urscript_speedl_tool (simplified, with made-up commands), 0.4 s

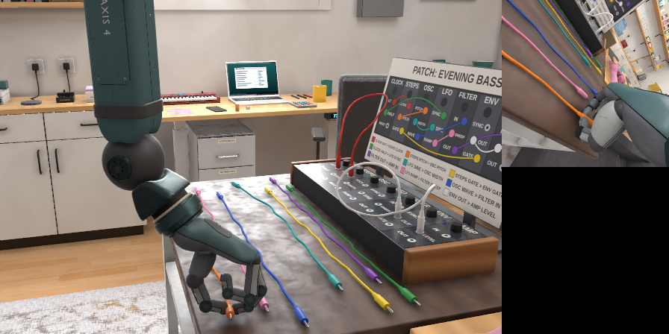R -29 365 561, 2 97 -25, 100 -1 5, 0, tips 18 37 105, 19 56 108, 7 44 66. Camera 1188, 0 28 96, 100 1 0

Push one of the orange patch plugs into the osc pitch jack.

speedl(in_tool([0.021, 0.039, -0.125, -0.18, 0.26, 0.32]), a=5)
rq_move(255)
set_thumb([-0.002, -0.023, 0.013])
set_index([-0.003, 0.020, 0.013])
set_middle([0.000, 0.003, -0.004])
